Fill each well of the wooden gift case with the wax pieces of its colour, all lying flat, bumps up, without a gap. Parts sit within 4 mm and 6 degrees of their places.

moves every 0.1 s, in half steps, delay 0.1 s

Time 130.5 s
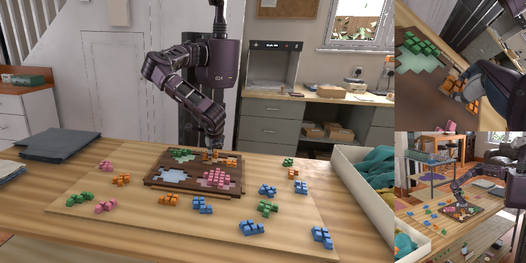C522 R514599441501600500519500598016t512519604i512558605m505538553r491536547l482535543e466523451

R501510504498498501500
R501516504e511500496
R501514502e511494496
R503512501
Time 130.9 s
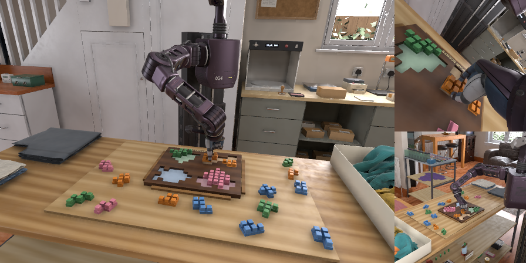C522 R514601442500600500518500598016t512519604i512558605m505538553r491536547l482535543e467524451

R501510502
R501510504
R501512502
R501510502
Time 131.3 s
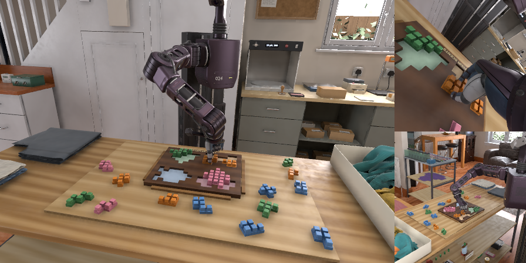C522 R514603442500600499518501598016t512519604i512558605m505538553r491536547l482535543e468524450

R502506499
hold
hold
Rt500509498i502490498
R501498502t500504499i501496499
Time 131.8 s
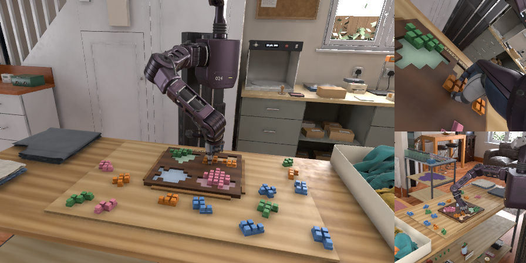C522 R514604442500600499518500598016t512520604i512558605m505538553r491536547l482535543e468525450

Rt500499500i500501500
R501496502t500497500i500503500
R501490502t500495500i500504500
R501480502t500486500i500514500m500499503r500500502l500500501
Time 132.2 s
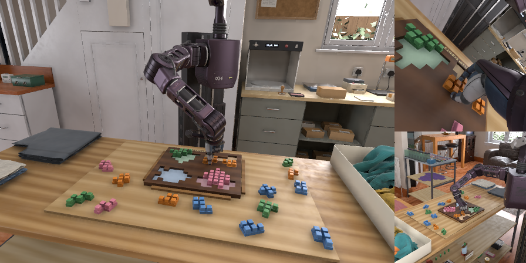C522 R514604442500600499518501598018t512518604i512561605m505538553r491536547l482535543e468525450

R501468502m500500505r500499503l501498504
R497462503498504501500m500500505r500499506l500499503
R479468502493518503500t500496500m500500505r500499505
R460478501484536504500m500500504l500500501e434468524
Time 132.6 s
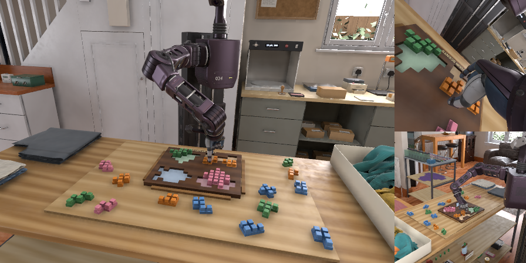C522 R514599441500600499519501598037t512506604i512574605m505537557r491535550l482533546e466522451

R431482500476560510500m500499504l501500501
R412482501472578516500r500500502
R393478498470594521500l500500501e374488583
R388478495473602524500l500500501e385500594
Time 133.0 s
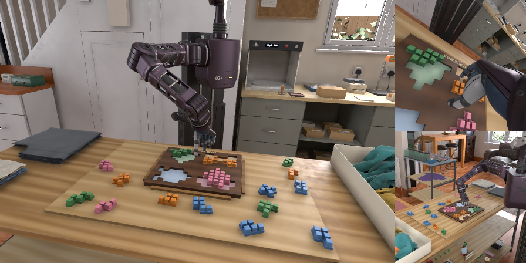C522 R502595440491599486551516585039t512504604i512574605m505536562r491534554l482533547e450516458

R385480492482604525500l500500501e401510592
R384482491490606523500l500500501
R383486489496606517500l500500501
R381490488498608512500
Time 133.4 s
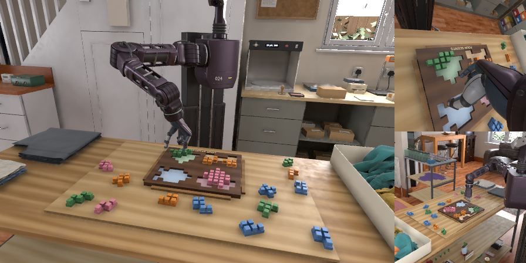C522 R479591439466593487588536532039t512504604i512574605m505536562r491534555l482533548e430517476

R378496487501606502500l501500501
R376500487499606492500
R375506490491604484500
R373512491485606480500
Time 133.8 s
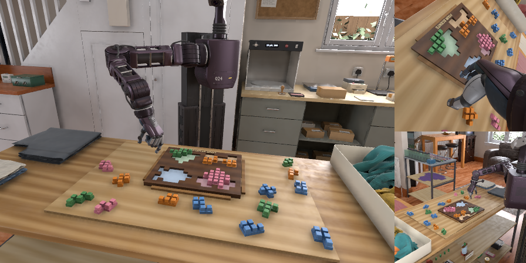C522 R455590437465593514586538467039t512504604i512574605m505536562r491534555l482533549e420520492

R371518491477604479500
R377524494470602480500e482518583
R391528497468590485500e489524574
R410528497470576489500
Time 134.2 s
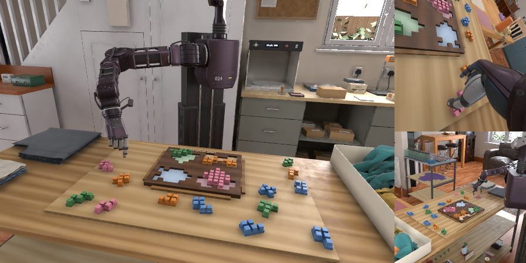C522 R431594435491598517547519414039t512504604i512574605m505536562r491534555l482533549e415524509

R438524497474554495500
R458520498482540499500
R480514499489522500500
R494510500
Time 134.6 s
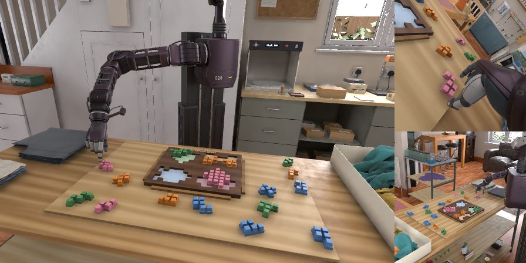C522 R417599435500600502508502400039t512504604i512574605m505536562r491534555l482533549e414526517

R502506499
R504502499
hold
hold
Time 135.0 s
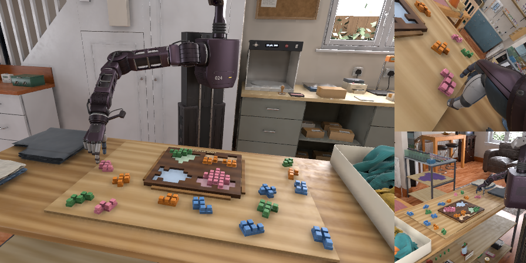C522 R416600435500600499504499400039t512504604i512574605m505536562r491534555l482533549e414527518

hold
hold
R504500499
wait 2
R504498500
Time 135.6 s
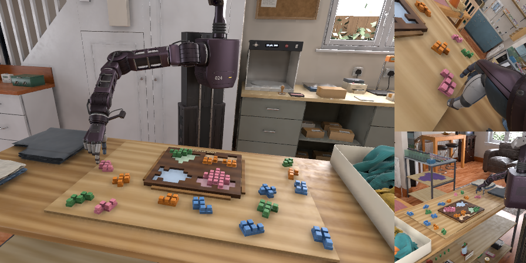C522 R416600434500600500504500400039t512504604i512574605m505536562r491534555l482533549e414527517

hold
hold
R504510499t500513500i500488500
R503520497500498500500
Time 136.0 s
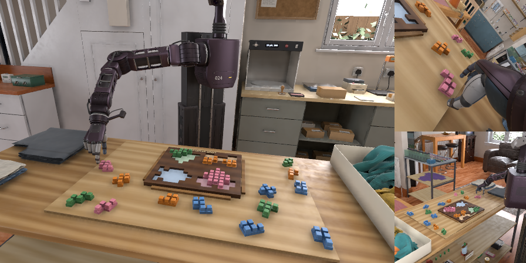C522 R416600434500600500504500400038t512504604i512574605m505536562r491534555l482533549e414527517

R503524497i500488500
R503520497t500509500i500492500
R504516499t500508500
R503510501t500501500i500494500
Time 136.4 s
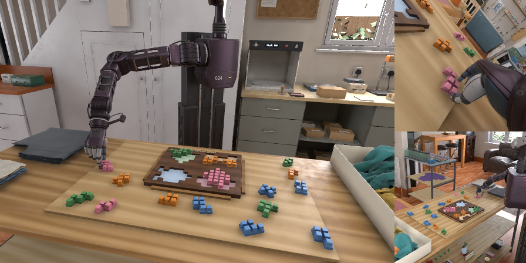C522 R416605434500600500505499400017t512518604i512560605m505536562r491534555l482533549e414527515

R503506501i501496499
Rt501504499i502492498m500500499r500500499l500500499
Rt501510498i502488497m500500497r500500498l500500498
Rt501511498
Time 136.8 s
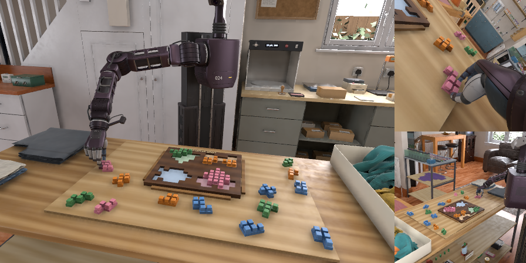C522 R416606434500600499505499400016t512518604i513558605m505536562r491534555l482533549e414527514

Rt501512497i501489497m500500497r500500498l501500498
R504494500m500500497r500500498l501501498
R503488501t501511498r500500498
R503474501m500500497r500500498l500500498
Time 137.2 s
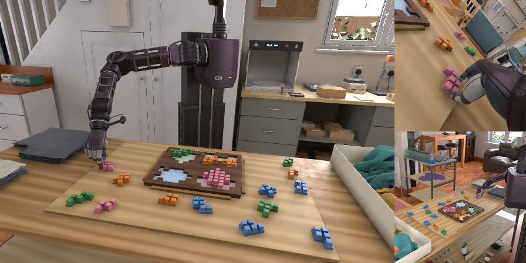C522 R416605434500600500505500400015t512519604i513558605m506536558r491534552l482534546e414527514

R503458501e497500520
R516454496m500500497r500500498l500500498
R536466492500502500500
R562478483501504502500
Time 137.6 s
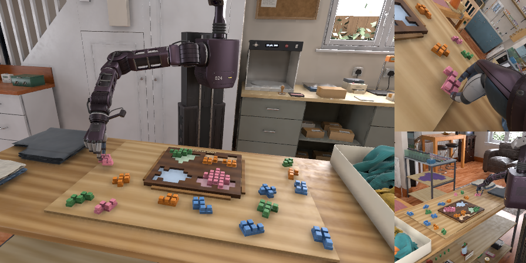C522 R417598433500600499505499400016t512519604i513557605m506536555r491534550l482534544e414527517

R588480477503506501500m500501499r500501498l500501499
R607476472500508500500e505508465
R619474469500508500500e508500449
R624474470500510500500e512482428
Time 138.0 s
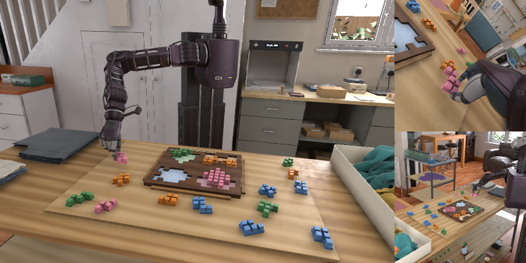C522 R434594429500600500500500400016t512519604i513557605m506537553r492535548l482535543e414527514

R627478468502510499500e519460404
R629482467499510498500m500501499r500501499
R632488468499510498500
R630492469499510498500
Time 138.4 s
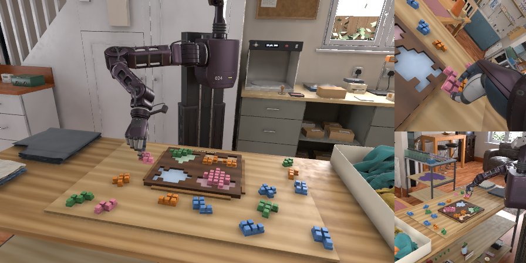C522 R458590423500600500494500400016t512519604i513557605m506538553r492536548l482535543e418522497

R628500470502510499500
R625506469502510499500
R627512468500510500500
R618516472500510500500
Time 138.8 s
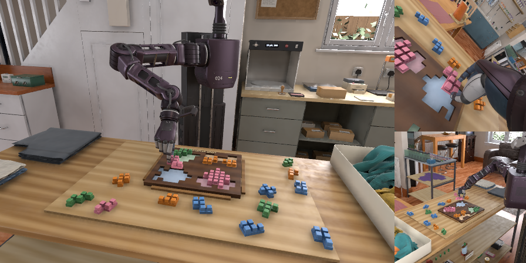C522 R482590417500600500487500401016t512519604i513557605m506538552r492536547l482535543e431518475

R602518476500508500500
R579518481500506500500
R558516488
R536516494499502498500
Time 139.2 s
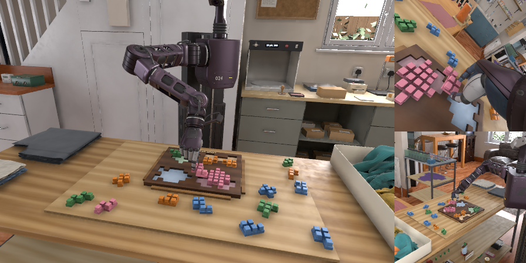C522 R501594412500600501482501402016t512519604i513557605m506538552r492536547l482535543e448519460

R516518498
R505520502
R499514503498500501500
hold
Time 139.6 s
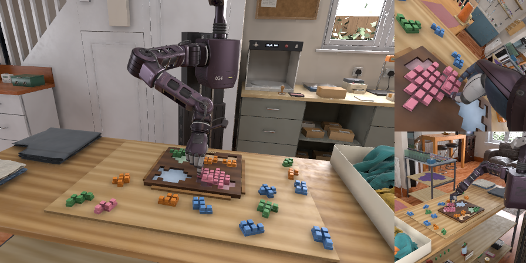C522 R504598411501600500482501402016t512519604i513557605m506538552r492536547l482535543e453521457

hold
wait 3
R499498503
hold
hold
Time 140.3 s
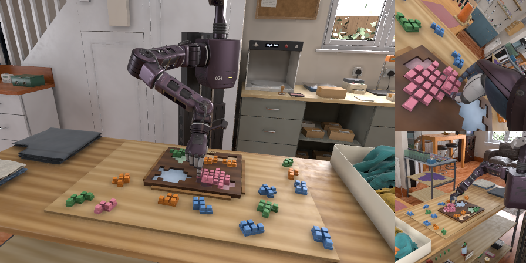C522 R504598411500600500482500402016t512519604i513557605m506538552r492536547l482535543e453521457

hold
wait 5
R499506503499502498500
R499512503498504494500
R499516503
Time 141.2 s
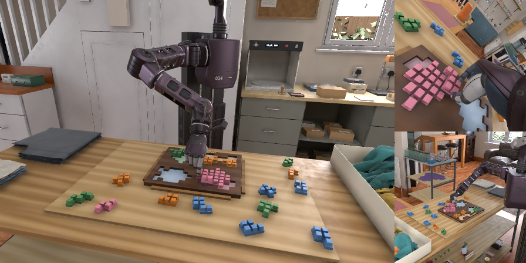C522 R504599412501600500481500402016t512519604i513557605m506538552r492536547l482535543e452522457

R499512503
R501512502
R501510502
R503510501
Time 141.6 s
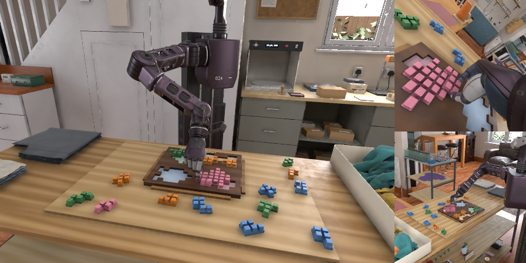C522 R503602412503600499480500402016t512519604i513557605m506538552r492536547l482535543e452523457

R501512502t502512497i501489498
R501510502
R501506502
hold
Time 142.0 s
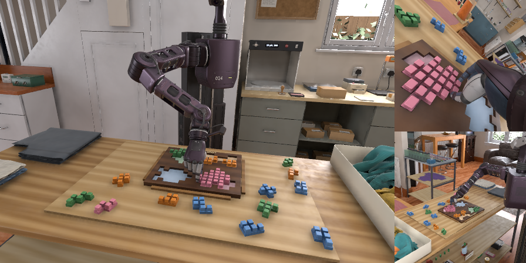C522 R503604411503600499480499402016t513519604i512558605m506538552r492536547l482535543e453525457

hold
Rt501509498i502492498
R501498502t500503500i500497500
Rt500499500i500501500
R501496502t500497500i500503500
R501490502t500495500i500505500
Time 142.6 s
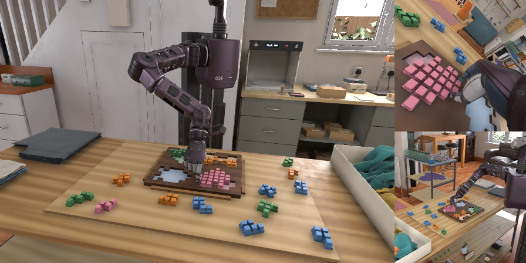C522 R503604411503600499480499402018t513518604i512559606m506538552r492536547l482535543e453525457

R501480502t500484500i500518499m500499504r500500501l500500501
R501468502t500488500i500515500m500499505r500498505l500498504
R498462501i500510500m500498507r500499504l500499504
R481466490m500499506l500499502
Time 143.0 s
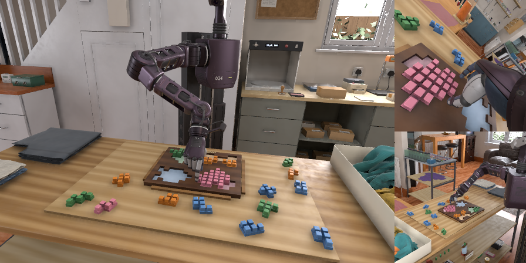C522 R503600411503600499480499402038t513505604i512574605m506537556r492535550l482534545e452523457

R459476480500502500500m500500505r500499503l501499503
R429482464498504501500e462482524
R410482454500506500500r500499503
R395480448501508502500l500500501
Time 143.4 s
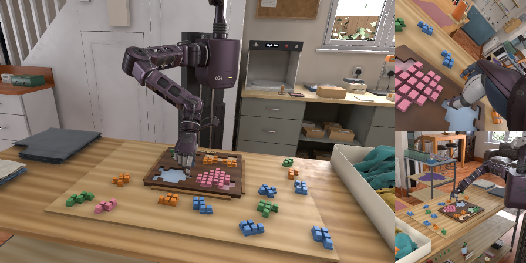C522 R494595406503600499478499402039t513504604i512575606m506537562r492534554l482532549e447521460

R385482445501508502500l500500501
R379488441501508502500r500500501
R381496440501508502500
R380506438499510503500
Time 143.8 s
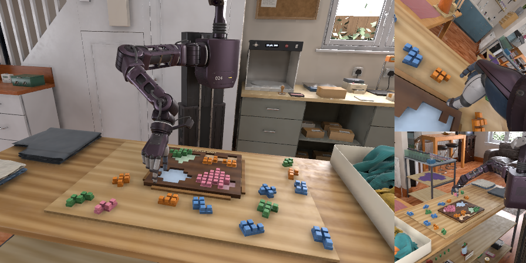C522 R471593395502600500473500404039t513504604i512575606m506537562r492533555l482532550e439519466

R383514439499510503500e510508492
R395522448499508503500e521510483
R413524455501506502500
R435524468499504503500
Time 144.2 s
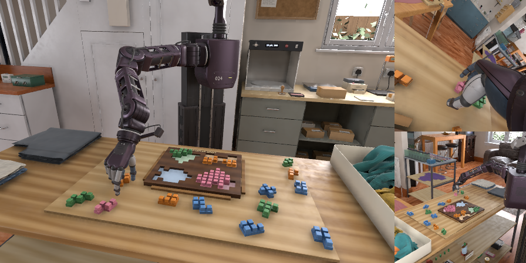C522 R450596384501600500468500405039t513504604i512575606m506537562r492533555l482532550e440520465

R457520479
R479514491499502503500
R493510499
hold
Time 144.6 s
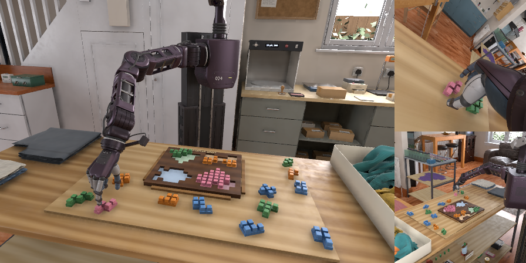C522 R442600380500600500466500406039t513504604i512575606m506537562r492533555l482532550e445524462

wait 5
R503498503
hold
hold
hold
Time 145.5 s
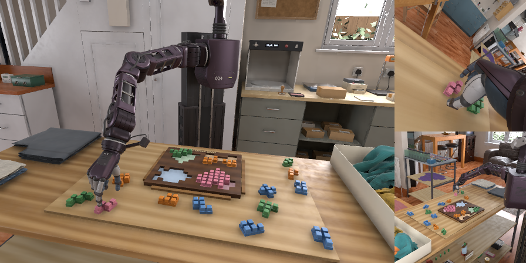C522 R442600380500600500466500406039t513504604i512575606m506537562r492533555l482532550e445525462

R503506501t499512500i500490499
R504516500500502500500
R504522500t500511500i501489500
R503520501500502500500t500509500i500488500
R503514501t500508500
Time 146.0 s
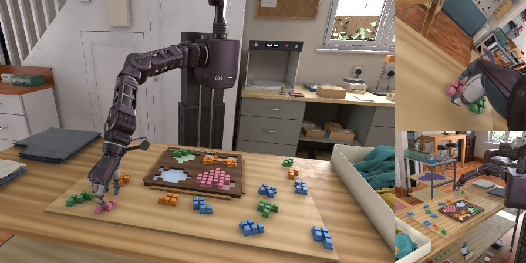C522 R442603380500600500465500406024t512514604i512565605m506537562r492533555l482532550e447527461

R501508502t500507500i500495500
R501504504t501500500
Rt501504499i501494499m500500499r500500499l500501499
Rt501508498i502489497m500500497r500500497l501500498
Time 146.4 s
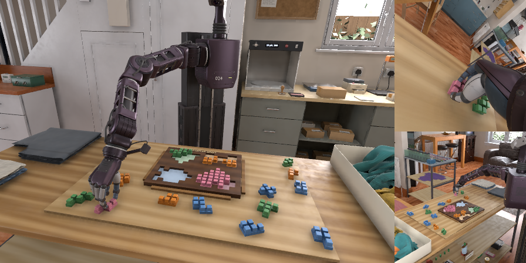C522 R442605380500600500465500406017t512519605i512559606m506537562r492533555l482532550e448528460

Rt501510498i502488497
Rt501512497i502487497m500500497l501500498
R503494503m500500497r500500498l501500498
R503488503r500500498
